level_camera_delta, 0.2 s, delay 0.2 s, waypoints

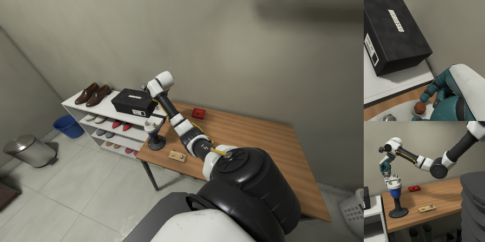R -129 477 632, -1 100 0, -36 0 93, 13, tips 15 27 125, 15 67 125, 6 43 73, -10 40 64, -22 39 57. Base. Head -47 45. Camera 687, 1 72 70, 100 -1 0

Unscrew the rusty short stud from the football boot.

R500500499500589499492t500506500i500495500m500501502r500500501l500500502 B500500501 E500500
